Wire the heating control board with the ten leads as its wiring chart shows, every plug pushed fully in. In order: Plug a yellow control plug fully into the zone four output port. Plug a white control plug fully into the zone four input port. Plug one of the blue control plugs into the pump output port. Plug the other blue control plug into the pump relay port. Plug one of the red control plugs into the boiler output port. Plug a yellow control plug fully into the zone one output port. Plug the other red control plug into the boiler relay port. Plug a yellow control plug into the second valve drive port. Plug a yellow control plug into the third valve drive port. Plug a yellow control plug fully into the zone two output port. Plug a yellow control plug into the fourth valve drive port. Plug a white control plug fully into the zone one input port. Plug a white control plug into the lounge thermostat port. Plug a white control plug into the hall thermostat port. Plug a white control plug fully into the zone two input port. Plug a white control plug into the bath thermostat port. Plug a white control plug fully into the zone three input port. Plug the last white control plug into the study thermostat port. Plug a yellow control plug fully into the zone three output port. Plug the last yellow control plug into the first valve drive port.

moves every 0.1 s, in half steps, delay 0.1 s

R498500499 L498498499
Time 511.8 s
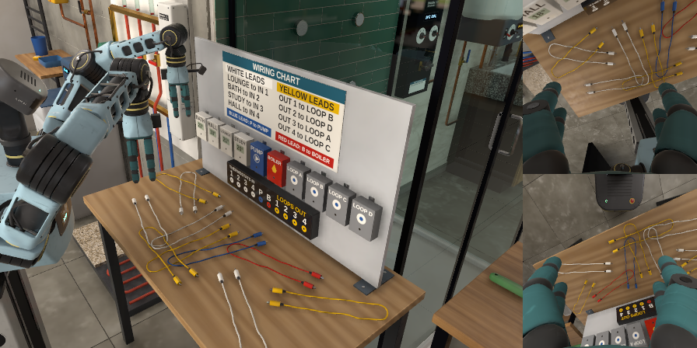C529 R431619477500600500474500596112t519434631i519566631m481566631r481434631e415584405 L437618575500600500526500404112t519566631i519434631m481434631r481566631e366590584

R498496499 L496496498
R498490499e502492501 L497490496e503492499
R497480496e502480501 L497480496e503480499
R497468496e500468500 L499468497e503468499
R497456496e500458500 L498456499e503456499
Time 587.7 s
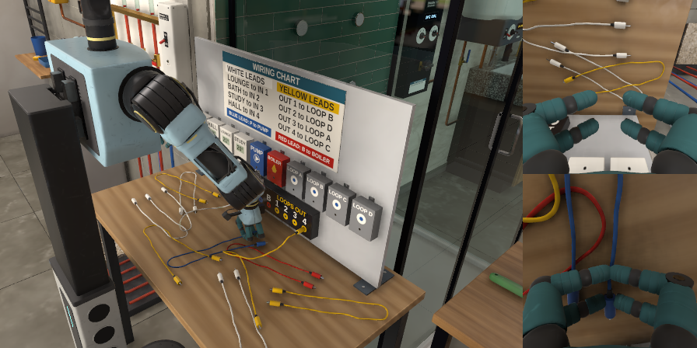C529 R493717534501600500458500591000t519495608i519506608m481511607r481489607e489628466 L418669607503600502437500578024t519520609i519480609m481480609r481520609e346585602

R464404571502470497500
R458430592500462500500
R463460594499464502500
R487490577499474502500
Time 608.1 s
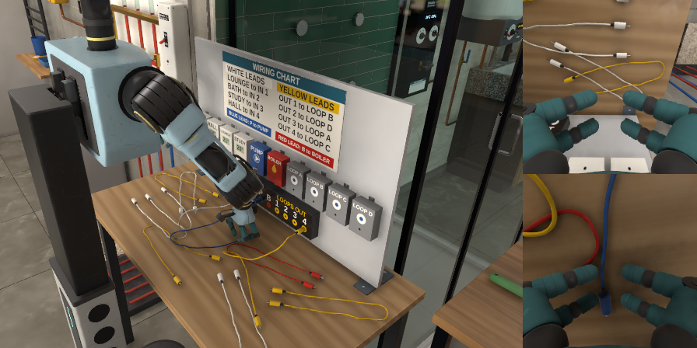C529 R487720534499600498448501586023t519481609i519519609m481520609r481478610e489628468 L418669607503600502437500578024t519520609i519480609m481480609r481520609e346585602

hold
R500494497
R500488497r500501500
R501474498502500501500
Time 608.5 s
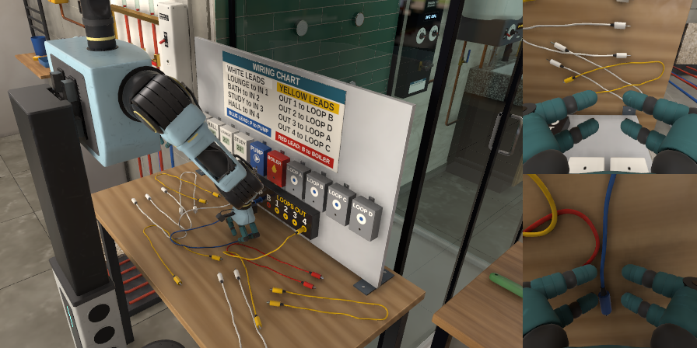C529 R487720534499600498448501586024t519480609i519520609m481520609r481479609e489628468 L418669607503600502437500578024t519520609i519480609m481480609r481520609e346585602

R500458500
R501450498
R500454497
R500468497
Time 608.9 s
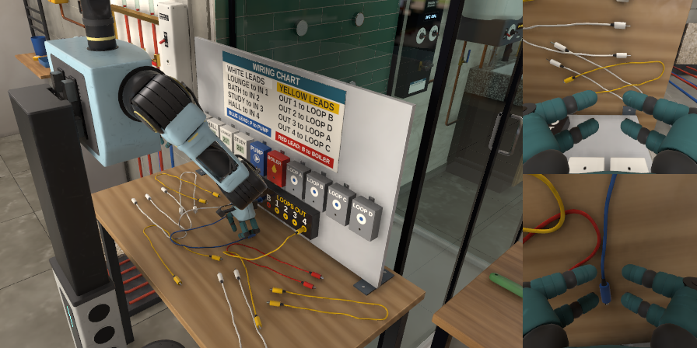C529 R488715535498600499448500586024t519480609i519520609m481520609r481480609e491627466 L418669607503600502437500578024t519520609i519480609m481480609r481520609e346585602

R500482497
hold
hold
hold
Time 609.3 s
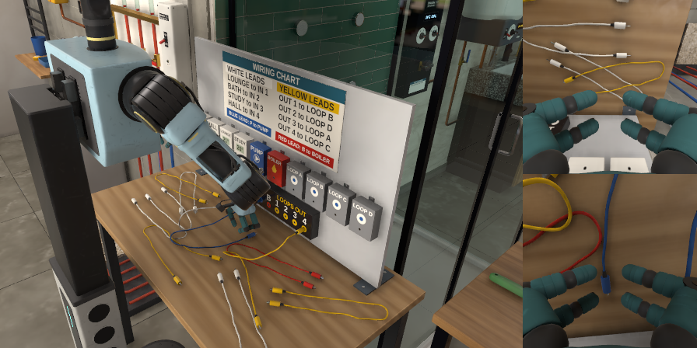C529 R487711534498600499448500586024t519480609i519520609m481520609r481480609e493626464 L418669607503600502437500578024t519520609i519480609m481480609r481520609e346585602

R501506496498498503500
R503516493495494509500
R506530489492488514500
R507542488490484515500
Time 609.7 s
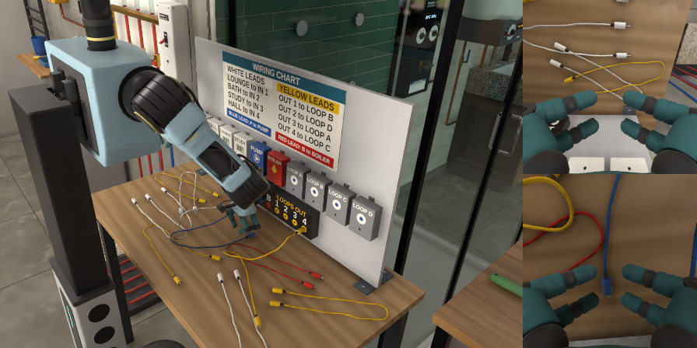C529 R488712534496600497447500585024t519480609i519520609m481520609r481480609e492626465 L418669607503600502437500578024t519520609i519480609m481480609r481520609e346585602

R507548488493486512500
R505546491
R502534494
R501524496
